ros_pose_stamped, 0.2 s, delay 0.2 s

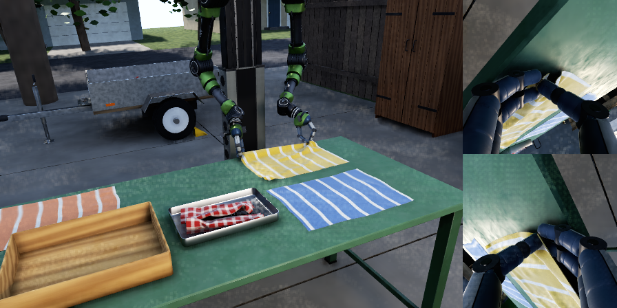R 370 -242 25, 58 -11 -81, -71 43 -56, 0, tips 0 -5 142, 12 6 145, -12 8 145. L 377 143 28, 62 0 -78, 60 64 47, 0, tips 0 6 142, 12 -7 145, -12 -7 145. Base. Camera 1778 -847 673, -86 34 -39, 39 92 -5
right_pose: {position: {x: 0.3700, y: -0.2417, z: 0.0254}, orientation: {x: -0.491, y: 0.815, z: -0.208, w: 0.228}}
right_gripper: {position: 0.0000}
right_thumb: {thumb_x: 0.0000, thumb_y: -0.0046, thumb_z: 0.1423}
right_index: {index_x: 0.0115, index_y: 0.0062, index_z: 0.1448}
right_middle: {middle_x: -0.0115, middle_y: 0.0080, middle_z: 0.1453}
left_pose: {position: {x: 0.3769, y: 0.1427, z: 0.0282}, orientation: {x: 0.401, y: 0.856, z: 0.137, w: 0.298}}
left_gripper: {position: 0.0000}
left_thumb: {thumb_x: 0.0000, thumb_y: 0.0059, thumb_z: 0.1423}
left_index: {index_x: 0.0115, index_y: -0.0071, index_z: 0.1447}
left_middle: {middle_x: -0.0115, middle_y: -0.0066, middle_z: 0.1447}
base: {forward: 0.0000, left: 0.0000, turn_left: 0.000}

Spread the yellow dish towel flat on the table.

right_pose: {position: {x: 0.3671, y: -0.2416, z: 0.0281}, orientation: {x: -0.491, y: 0.815, z: -0.208, w: 0.228}}
right_gripper: {position: 0.0135}
right_thumb: {thumb_x: 0.0000, thumb_y: -0.0163, thumb_z: 0.1459}
right_index: {index_x: 0.0115, index_y: 0.0155, index_z: 0.1469}
right_middle: {middle_x: -0.0115, middle_y: 0.0150, middle_z: 0.1466}
left_pose: {position: {x: 0.3743, y: 0.1486, z: 0.0311}, orientation: {x: 0.404, y: 0.854, z: 0.136, w: 0.298}}
left_gripper: {position: 0.0165}
left_thumb: {thumb_x: 0.0000, thumb_y: 0.0184, thumb_z: 0.1458}
left_index: {index_x: 0.0115, index_y: -0.0168, index_z: 0.1468}
left_middle: {middle_x: -0.0115, middle_y: -0.0173, middle_z: 0.1467}
